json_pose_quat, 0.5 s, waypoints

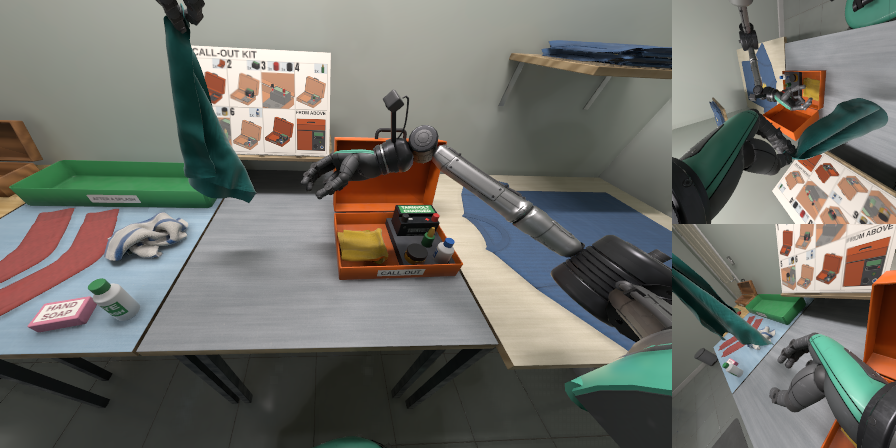R 551 -101 1029, -32 83 -45, 95 29 -14, 40, tips 15 19 124, 24 74 125, 6 74 125, -10 40 66, -21 39 59. L 599 61 1280, 70 -18 -69, 54 76 36, 0, tips 11 -39 125, 24 -46 124, 6 -50 125, -10 -43 56, -22 -42 51. Base. Head -16 33. Camera 164 -24 1280, 71 -23 -66, -27 -96 4
{"right": {"position": [0.551, -0.101, 1.029], "rotation": [0.455, -0.536, -0.662, -0.261], "gripper": 0.040, "thumb": [0.015, 0.019, 0.124], "index": [0.024, 0.074, 0.125], "middle": [0.006, 0.074, 0.125], "ring": [-0.010, 0.040, 0.066], "little": [-0.021, 0.039, 0.059]}, "left": {"position": [0.599, 0.061, 1.280], "rotation": [0.392, 0.344, 0.852, 0.052], "gripper": 0.000, "thumb": [0.011, -0.039, 0.125], "index": [0.024, -0.046, 0.124], "middle": [0.006, -0.050, 0.125], "ring": [-0.010, -0.043, 0.056], "little": [-0.022, -0.042, 0.051]}, "base": [0.000, 0.000, 0.000], "head": [-0.280, 0.570]}

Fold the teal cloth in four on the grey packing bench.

{"right": {"position": [0.550, -0.102, 1.030]}, "left": {"rotation": [0.407, 0.372, 0.833, 0.048], "thumb": [0.017, -0.058, 0.117], "index": [0.021, -0.039, 0.122], "middle": [0.005, -0.042, 0.121], "ring": [-0.011, -0.043, 0.056], "little": [-0.021, -0.041, 0.051]}, "head": [-0.279, 0.570]}
